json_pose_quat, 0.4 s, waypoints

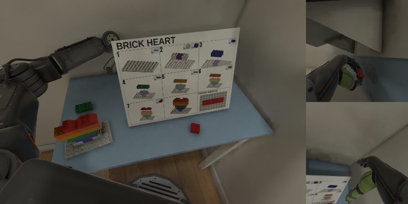R 585 -110 381, -1 0 -100, 100 0 -1, 96, tips 15 -12 123, 21 106 124, 4 106 125, -13 107 122, -28 104 102. L 590 156 46, 55 -23 -80, 27 96 -8, 27, tips 15 -25 124, 24 -67 126, 7 -68 125, -10 -40 59, -21 -40 53. Base. Camera 95 20 482, 58 15 -80, 25 -97 0
{"right": {"position": [0.585, -0.110, 0.381], "rotation": [0.001, -0.707, -0.707, 0.003], "gripper": 0.096, "thumb": [0.015, -0.012, 0.123], "index": [0.021, 0.106, 0.124], "middle": [0.004, 0.106, 0.125], "ring": [-0.013, 0.107, 0.122], "little": [-0.028, 0.104, 0.102]}, "left": {"position": [0.590, 0.156, 0.046], "rotation": [0.304, 0.117, 0.942, -0.083], "gripper": 0.027, "thumb": [0.015, -0.025, 0.124], "index": [0.024, -0.067, 0.126], "middle": [0.007, -0.068, 0.125], "ring": [-0.010, -0.040, 0.059], "little": [-0.021, -0.040, 0.053]}, "base": [0.000, 0.000, 0.000]}

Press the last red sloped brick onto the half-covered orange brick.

{"right": {"rotation": [0.001, -0.707, -0.707, 0.002]}, "left": {"position": [0.553, 0.219, 0.046], "rotation": [0.302, 0.117, 0.942, -0.084], "gripper": 0.012, "thumb": [0.017, -0.035, 0.122], "index": [0.023, -0.061, 0.125], "middle": [0.007, -0.064, 0.124], "ring": [-0.010, -0.041, 0.057], "little": [-0.021, -0.041, 0.051]}}
